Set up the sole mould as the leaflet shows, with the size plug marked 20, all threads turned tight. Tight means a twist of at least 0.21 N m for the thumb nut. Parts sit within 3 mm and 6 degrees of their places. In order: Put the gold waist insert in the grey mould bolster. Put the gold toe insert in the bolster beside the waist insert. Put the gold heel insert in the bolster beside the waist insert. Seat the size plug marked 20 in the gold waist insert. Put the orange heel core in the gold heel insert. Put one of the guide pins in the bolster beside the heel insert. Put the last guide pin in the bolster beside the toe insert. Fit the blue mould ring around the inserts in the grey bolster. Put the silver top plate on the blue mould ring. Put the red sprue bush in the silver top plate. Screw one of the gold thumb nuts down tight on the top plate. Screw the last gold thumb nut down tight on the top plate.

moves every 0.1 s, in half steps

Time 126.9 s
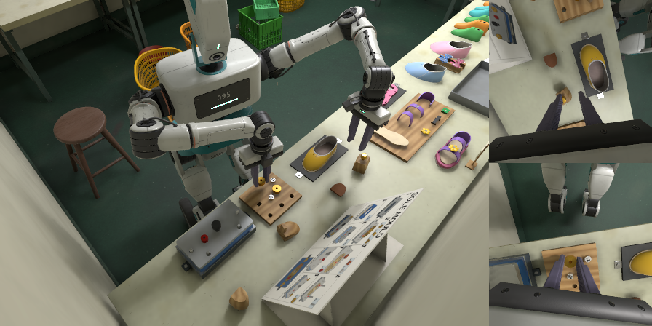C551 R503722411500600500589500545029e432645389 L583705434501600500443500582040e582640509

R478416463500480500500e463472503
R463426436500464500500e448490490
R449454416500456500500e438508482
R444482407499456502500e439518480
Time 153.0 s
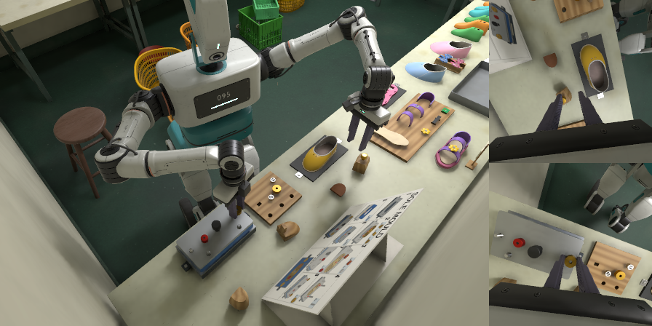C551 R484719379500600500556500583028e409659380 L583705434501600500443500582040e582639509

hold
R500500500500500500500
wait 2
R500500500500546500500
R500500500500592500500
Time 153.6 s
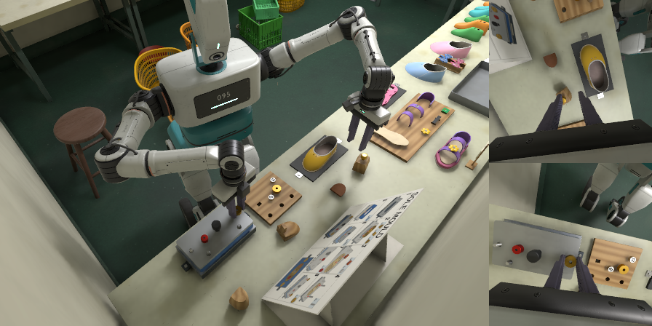C551 R484719379500600500574500568027e409658380 L583705434501600500443500582040e582639509

R500500500500610500500e500484504
R500500500500610500500
R500500500500610500500
R500500500500612500500
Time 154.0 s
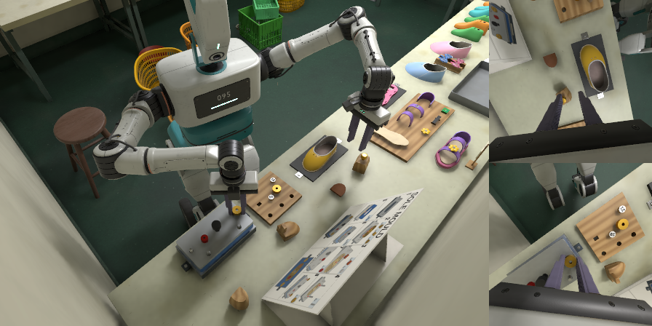C551 R484719379500600500600500502027e409656381 L583705434501600500443500582040e582640509

R500500500500612500500e498482506
R500500500500610500500
R500500500500610500500
R500500500500610500500
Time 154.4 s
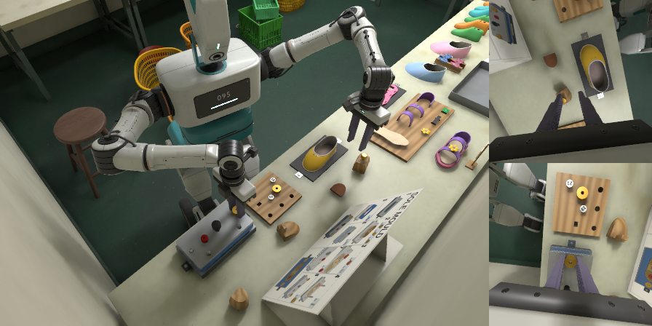C551 R484719379501600500560500420027e409652382 L583705434501600500443500582040e582639509

R500500500500610500500e499478508
R500500500500612500500
R500500500500612500500
R500500500500610500500
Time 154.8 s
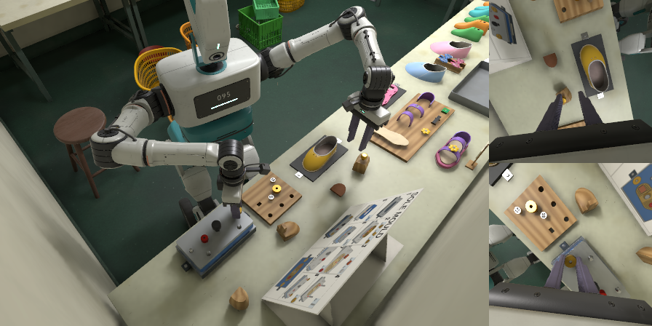C551 R484719379500600500480500402027e409648384 L583705434501600500443500582040e582639509

R500500500500610500500e503478510
R500500500500610500500
R499500502500612500500
R499500502500612500500
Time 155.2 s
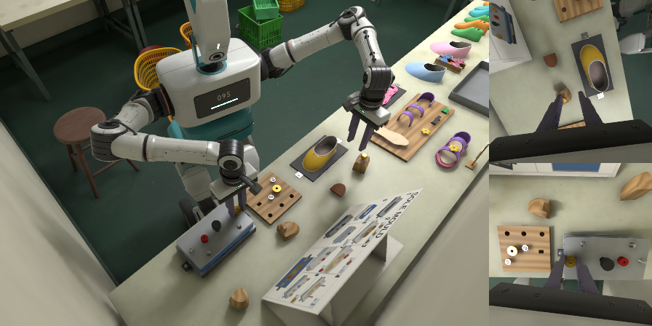C551 R484719379500600499414500449027e409644386 L583705434501600500443500582040e582640509

R499500502500610500500e506476513
R500500500500606500500
R500500500500584500500
R500500500500560500500
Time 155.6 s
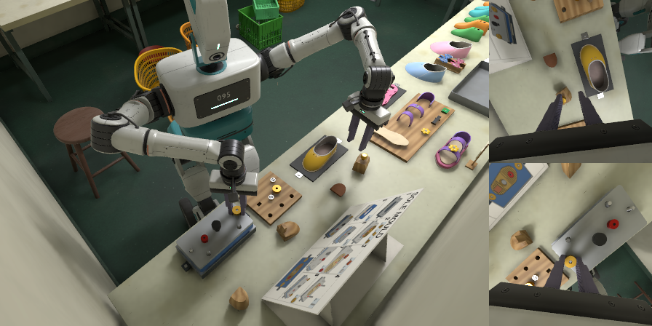C551 R484719379500600500401500511027e410640388 L583705434501600500443500582040e582640509

R499500502500550500500
R499500502500548500500
R499500502500548500500
R500500500500546500500
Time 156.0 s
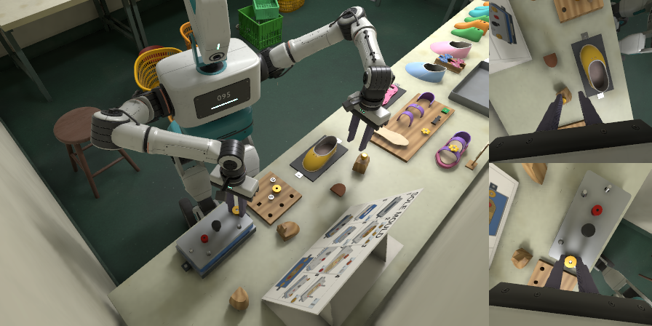C551 R484719379500600500414500551027e411638389 L583705434501600500443500582040e582640509

R500500500500534500500
R500500500500522500500
R500500500500516500500e502490505
R500500500500514500500
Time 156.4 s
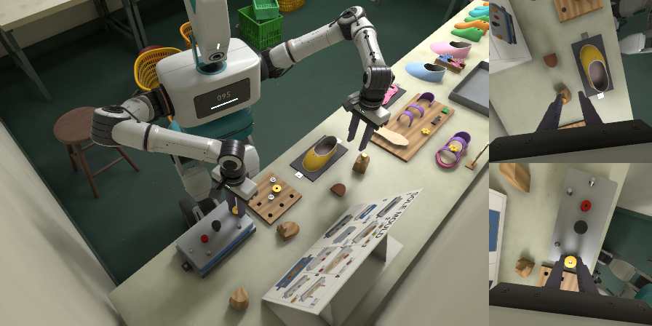C551 R484719379500600500424500565027e411636390 L583705434501600500443500582040e582639509

R500500500500516500500
R500500500500518500500
R500500500500528500500
R500500500500542500500
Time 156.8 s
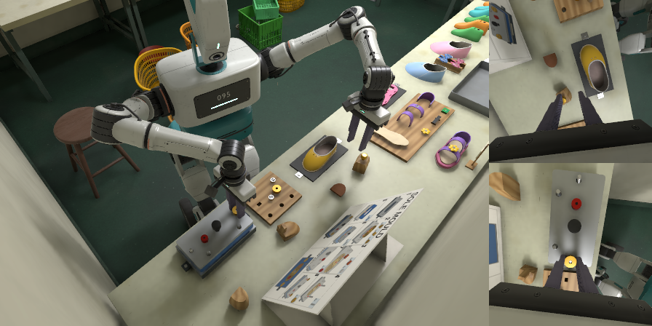C551 R484719379500600500437500578027e412635391 L583705434501600500443500582040e582639509

R500500500500548500500
R500500500500544500500
R500500500500526500500
R500500500500510500500
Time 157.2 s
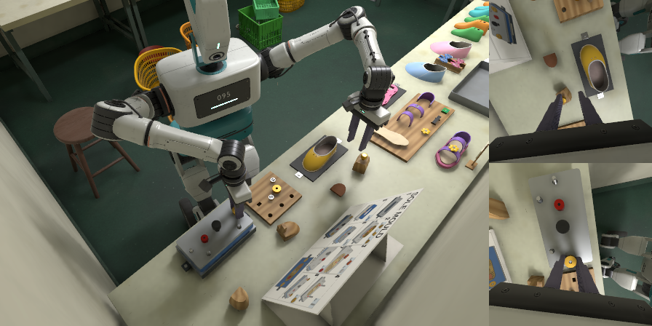C551 R484719379500600500458500591027e413633392 L583705434501600500443500582040e582639509

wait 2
R500500500500504500510
R500500500500498500500
R500500500500462500500
R500500500500422500500
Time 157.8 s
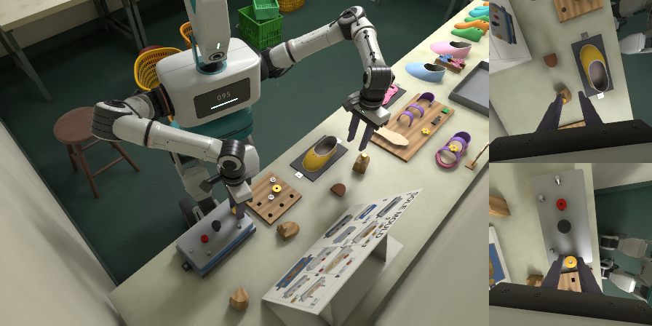C551 R484719379500600500454500589035e412634392 L583705434501600500443500582040e582639509

R500500500500404500500
R500500500500400500500
R500500500500400500500e494518489
R500500500500402500500
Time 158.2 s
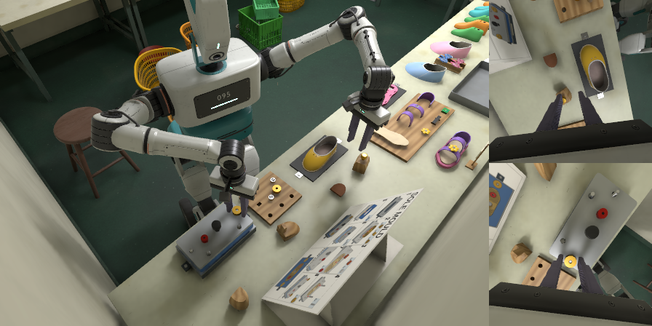C551 R484719379500600500407500537037e411639388 L583705434501600500443500582040e582639509

R500500500500402500500
R500502500500400500500
R500500500500400500500
R500500500500406500463e496514494
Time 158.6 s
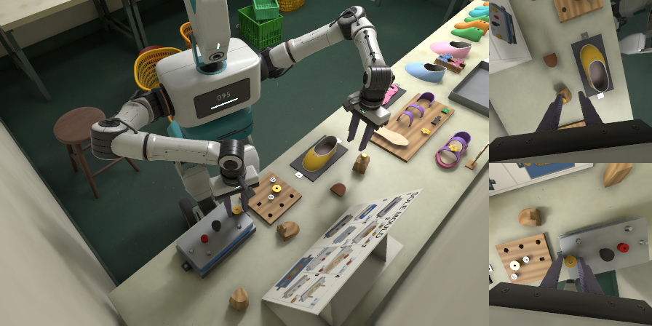C551 R484719379500600500411500455037e410644386 L583705434501600500443500582040e582639509

R500500500500438500500
R500500500500472500500
R500500500500490500500
hold
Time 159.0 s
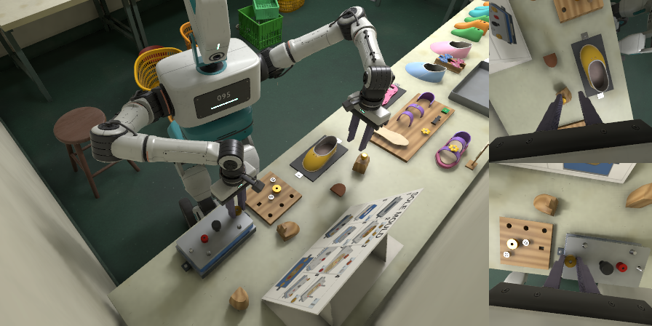C551 R484719379500600500428500431029e409645385 L583705434501600500443500582040e582640509

hold
hold
hold
R500500500500522500500
R500500500500544500500
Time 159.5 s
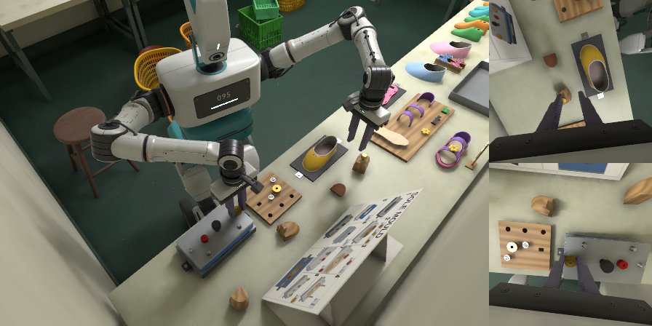C551 R484719379500600500424500435029e409644386 L583705434501600500443500582040e582640509

R500500500500552500500
R500500500500552500500
R500500500500552500500
R500500500500552500500
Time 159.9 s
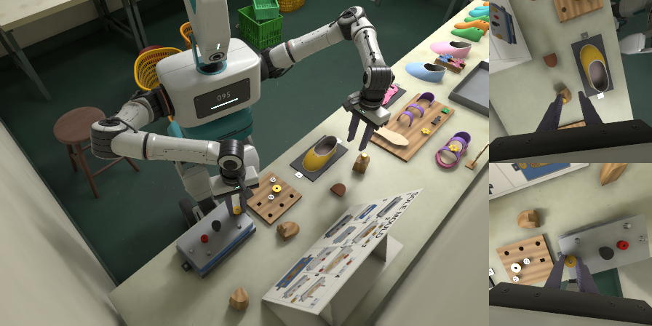C551 R484719379500600500404500472028e410643386 L583705434501600500443500582040e582640509

R500500500500554500500
R500500500500552500500e503484508
R500500500500540500500
R500500500500528500500
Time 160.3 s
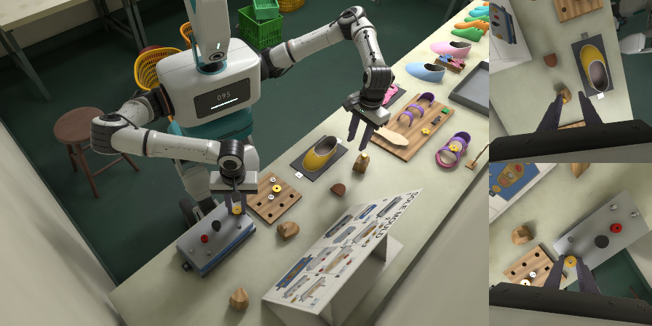C551 R484719379500600500400500504029e410640388 L583705434501600500443500582040e582639509

R500500500500522500500
R500500500500518500500
R500500500500518500500
R500500500500520500500
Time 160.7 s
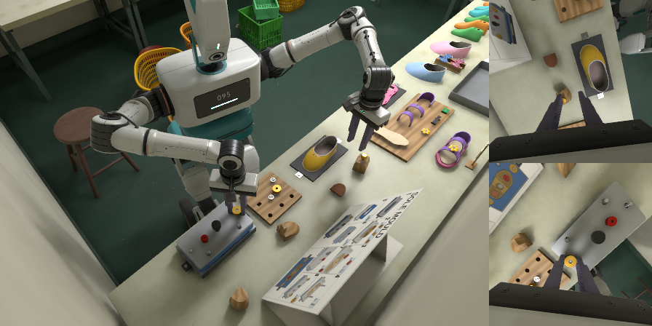C551 R484719379500600500402500519029e410639388 L583705434501600500443500582040e582639509

R500500500500532500500
R500500500500544500500
R498500499500550500500
R500500500500552500500
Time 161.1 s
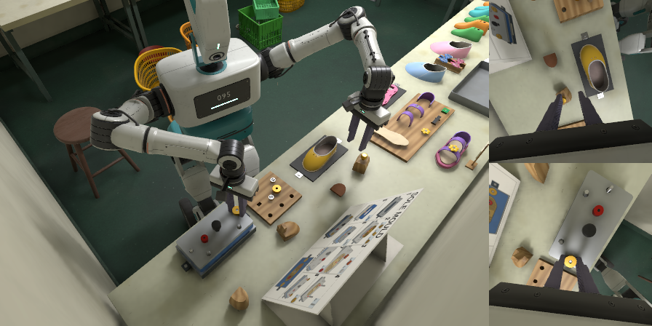C551 R484719379500600500413500549028e411638389 L583705434501600500443500582040e582639509

R500500500500554500500
R498500499500552500500
R498500499500532500500
hold
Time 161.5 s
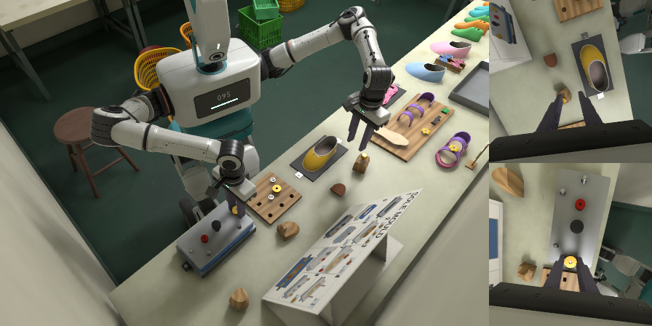C551 R484719379500600499430501571029e411636390 L583705434501600500443500582040e582639509

hold
R499500502502520501500e506490507
R499500502502534501500
R500500500499526502500
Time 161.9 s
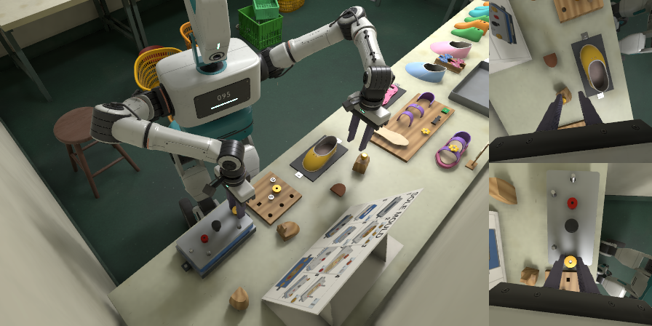C551 R484719379500600500439500579029e412634391 L583705434501600500443500582040e582639509

hold
R500500500500502500500
hold
R498500499500502500500
R498500499500518500500
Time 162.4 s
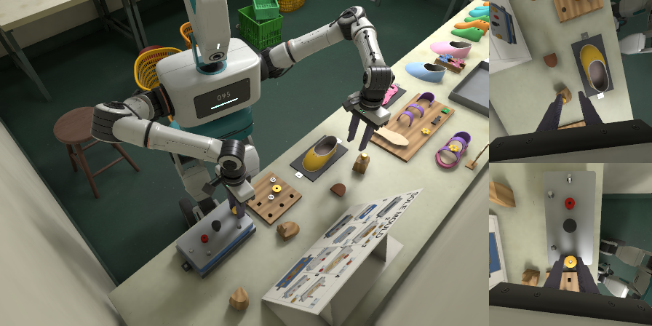C551 R484719379500600500443500582029e412634391 L583705434501600500443500582040e582639509

R500500500500532500500
R499500502500522500500
R499500502500508500500
hold
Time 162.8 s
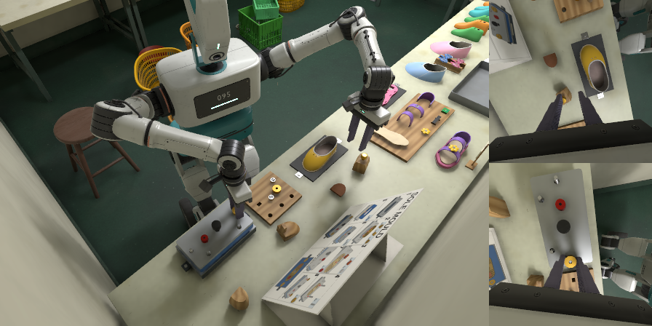C551 R484719379500600500456500590028e412633392 L583705434501600500443500582040e582639509

hold
R500500500500500500510
R500500500500494500509
R500500500500460500500
R500500500500420500500
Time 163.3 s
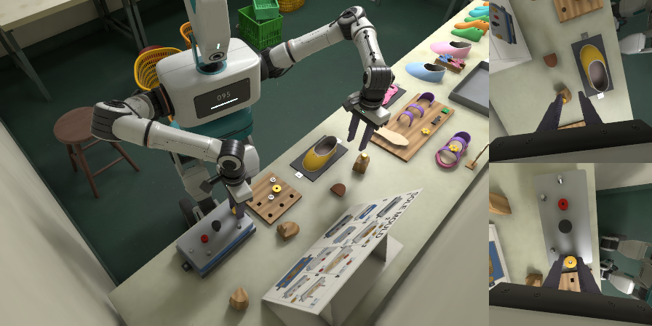C551 R484719379500600500452500588032e412634392 L583705434501600500443500582040e582639509

R500500500500404500500
R500500500500400500500
R500500500500400500500
R500500500500400500500e495518490
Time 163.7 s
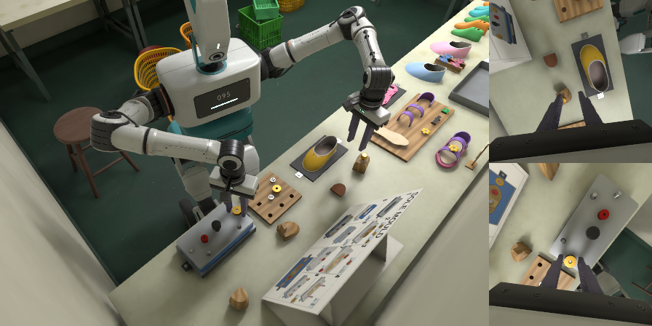C551 R484719379500600500403500525037e410639388 L583705434501600500443500582040e582639509

R500500500500400500500
R500500500500400500500
R500500500500402500500
R500500500500408500463
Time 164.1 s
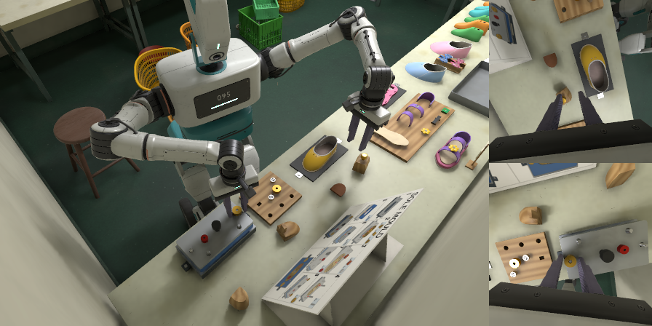C551 R484719379500600500408500460037e409644386 L583705434501600500443500582040e582640509

R500500500500438500500
R500500500500470500500
R500500500500490500500
hold
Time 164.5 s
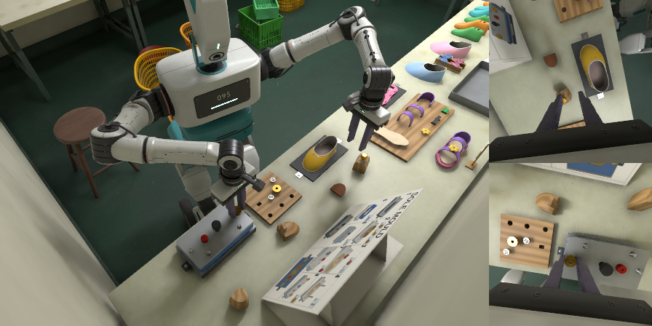C551 R484719379500600500430500428029e409646385 L583705434501600500443500582040e582639509

hold
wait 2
R500500500500522500500e502490505
R500500500500544500500
R500500500500552500500
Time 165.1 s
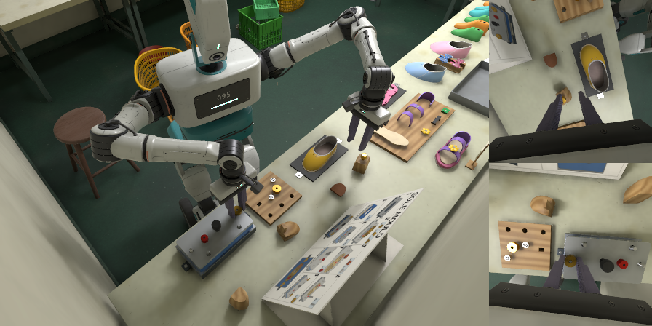C551 R484719379500600500423500436030e409644386 L583706434501600500443500582040e582640509

R500500500500550500500
R500500500500538500500
R500500500500524500500
R500500500500518500500
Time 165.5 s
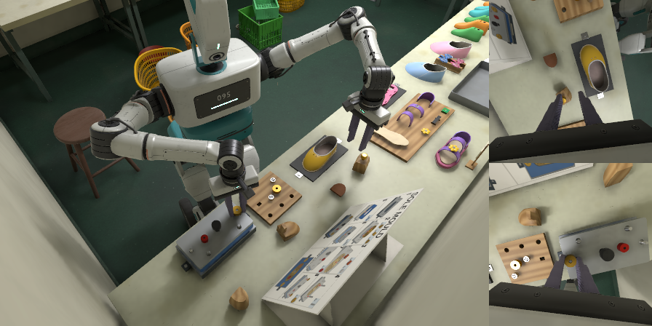C551 R484719379500600500406500465027e409643386 L583705434501600500443500582040e582640509

R500500500500516500500
R500500500500520500500
R500500500500496500500
hold
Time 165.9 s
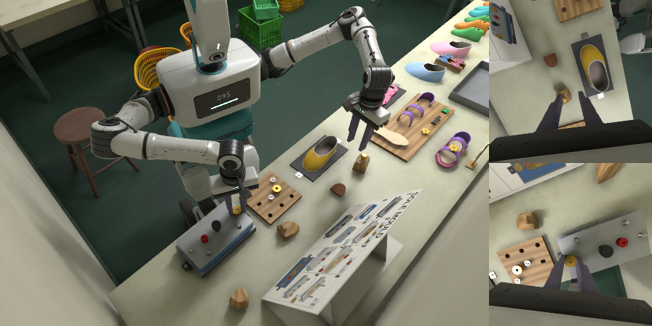C551 R484719379500600500405500470027e409643386 L583705434501600500443500582040e582640509

hold
hold
hold
R500500500500516500500
R500500500500532500500
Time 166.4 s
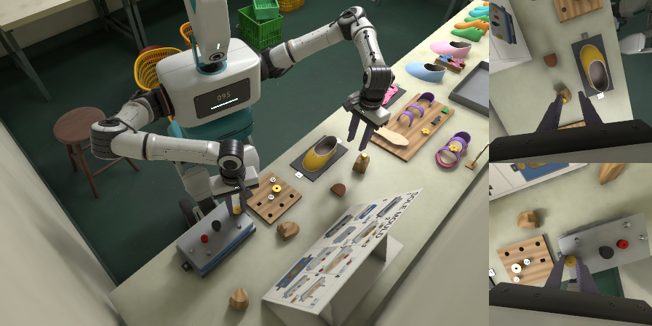C551 R484719379500600500404500472028e409643386 L583705434501600500443500582040e582640509

R500500500500542500500
R500500500500540500500
R500500500500526500500
hold
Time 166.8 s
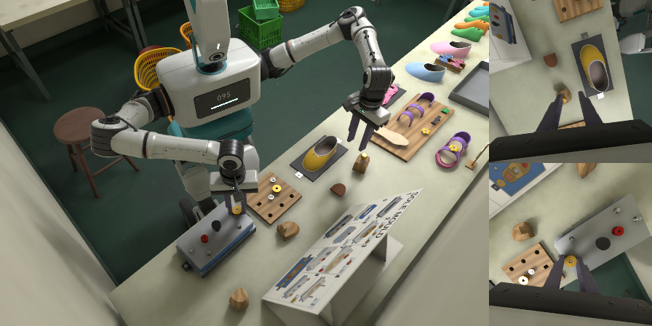C551 R484719379500600500400500496029e410642387 L583705434501600500443500582040e582640509

hold
R500500500500502500510
hold
hold
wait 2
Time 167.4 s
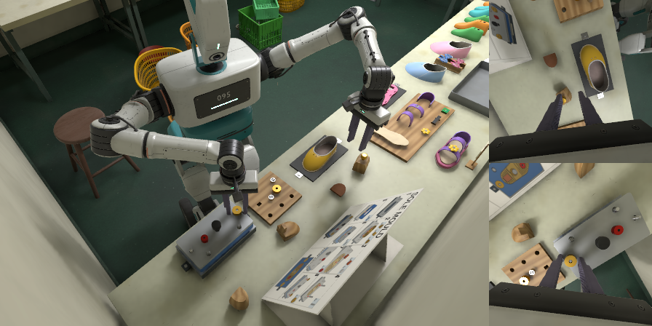C551 R484719379500600500400500497039e410642387 L583705434501600500443500582040e582640509

hold
R500496500
R500478500
R507458505
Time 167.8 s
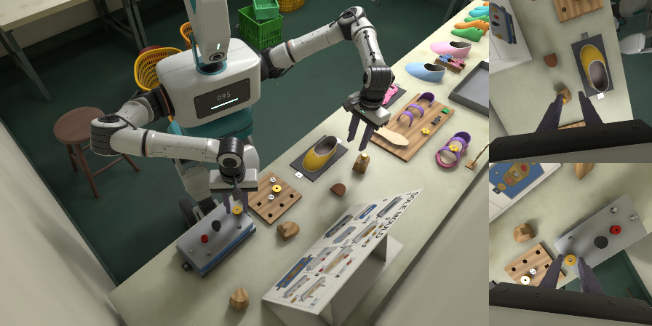C551 R484717379500600500400500498039e410641387 L583705434501600500443500582040e582640509

R529450524500500500497
R555454547500502500500
R578472565e576472525
R589490575500502500500
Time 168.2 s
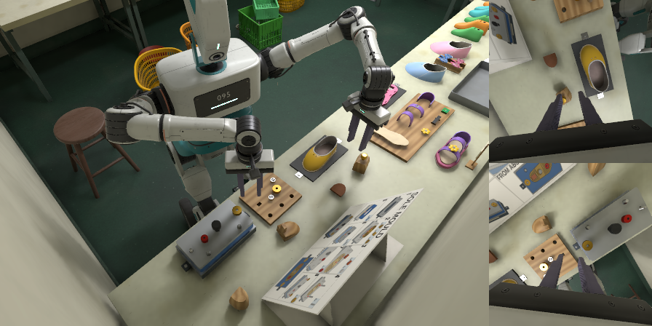C551 R497707390500600500400500499036e420636391 L583705434501600500443500582040e582639509

R592506579500504500500
R587520575
R570540557501502498500
R549558540501502498500
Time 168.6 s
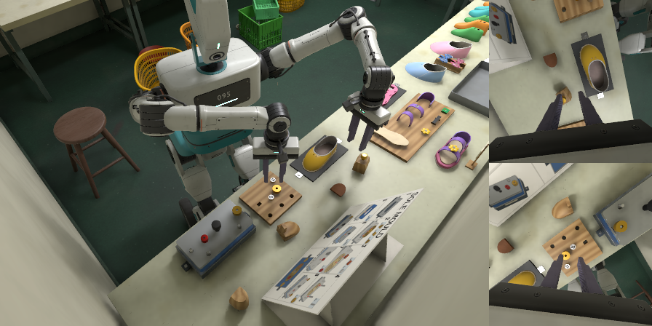C551 R514714405499600500400499501036e439636397 L583705434501600500443500582040e582639509

R526564521
R510558508
R500544500
R498528499
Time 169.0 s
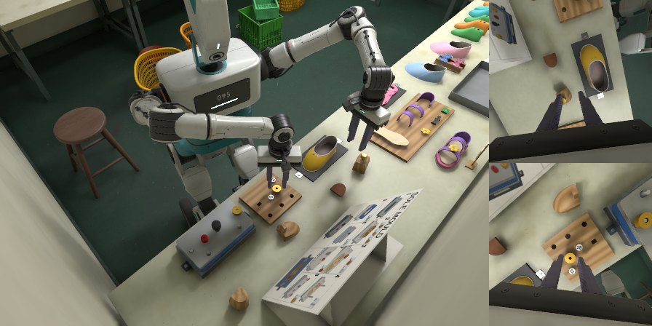C551 R516724407500600500400500501036e444641397 L583705434501600500443500582040e582639509

R500514500
hold
hold
hold
R500514500
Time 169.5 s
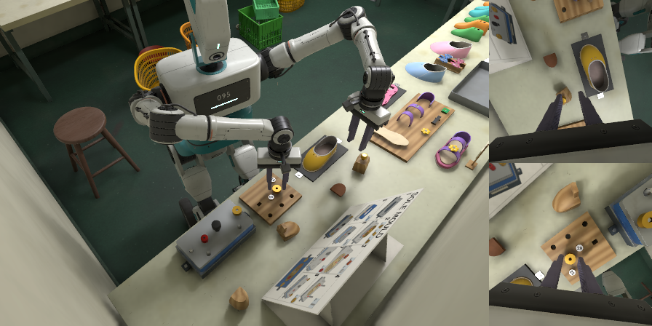C551 R516726407500600500400500501036e444642396 L583705434501600500443500582040e582639509

R500528500
R500526500
R500514500
hold
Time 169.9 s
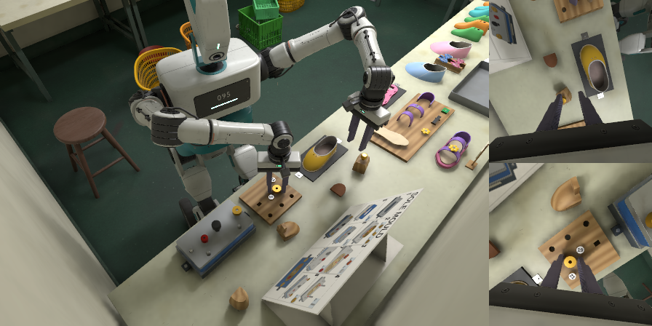C551 R516731407500600500400500501036e445644396 L583705434501600500443500582040e582639509

R502502501
R502500501500500500464
R500500500
hold
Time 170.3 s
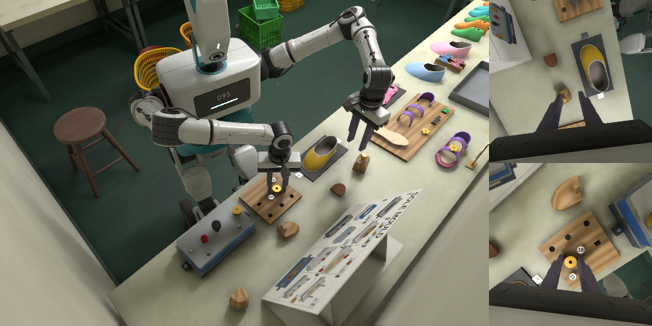C551 R517731407500600500400500501036e445644396 L583705434501600500443500582040e582639509

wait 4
R500502500
hold
hold
R500478500
R499450497
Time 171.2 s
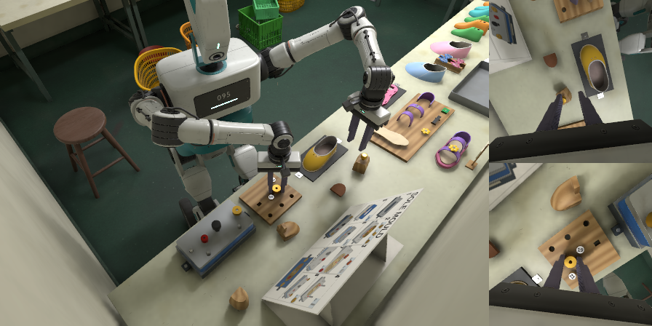C551 R516730407500600500400500501029e444643396 L583706434501600500443500582040e582639509

R494422493500498500500
R485410488500488500500
R472418474500462500500
R459438462499438502500
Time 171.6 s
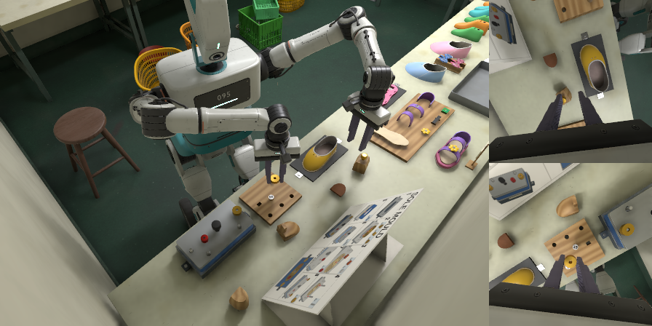C551 R513712404500600500401500488029e438637396 L583705434501600500443500582040e582639509

R456462459499426502500
R458482460500422500500e455508478
R457494462502420501500
R456498459500420500500
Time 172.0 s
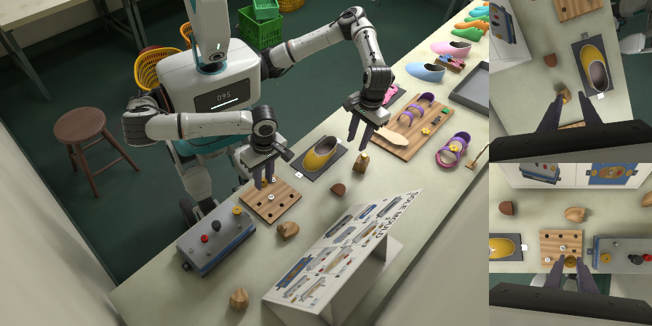C551 R504706395500600500424500435029e428639391 L583705434501600500443500582040e582640509

R456500459499422502500
R455500461499422502500
R457500462500422500500
R458500460500422500500
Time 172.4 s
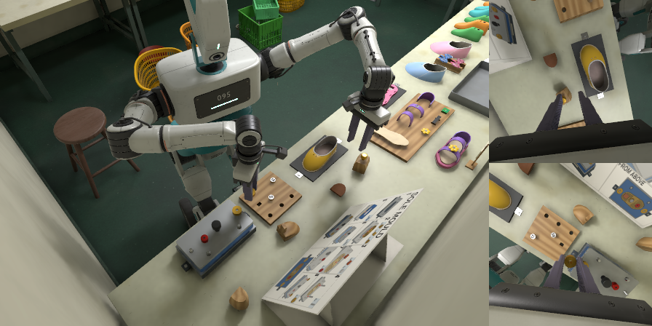C551 R494706386500600500473500404029e419644386 L583705434501600500443500582040e582640509

R456500459500420500500
R455500461499420502500e461516491
R457500462499422502500e462514494
R458498460500422500500e464516493
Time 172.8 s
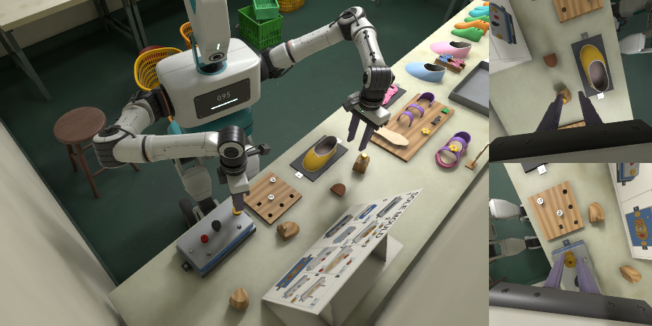C551 R484706377500600500532500405029e410649384 L583705434501600500443500582040e582640509

R458500460500420500500
R455500461500420500500
R455500461499422502500
R458500460499422502500
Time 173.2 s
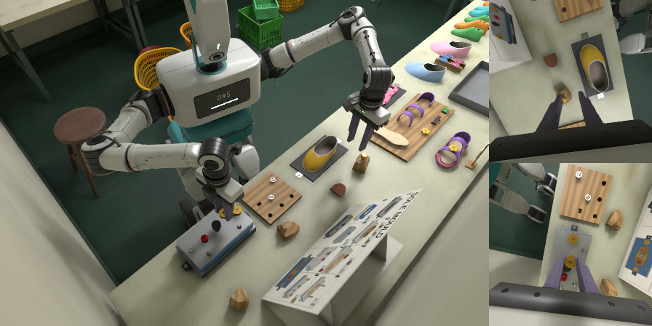C551 R476706370501600500575500434029e402653382 L583705434501600500443500582040e582640509

R458500460500420500500
R455500461500420500500
R455500461499422502500e471506504
R458500460499422502500
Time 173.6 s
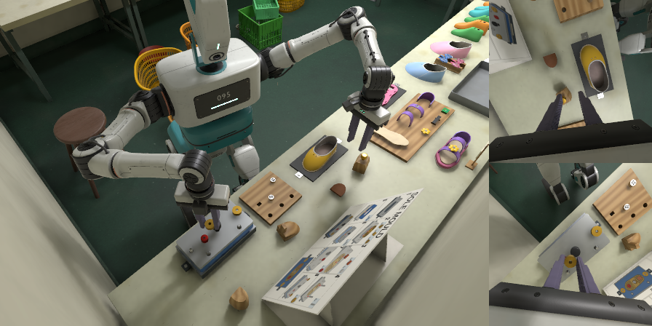C551 R466707361501600500599499488029e395656382 L583705434501600500443500582040e582640509

R453502456500422500500
R449508454500428500500
R454516458500448500500
R464522467499470502500
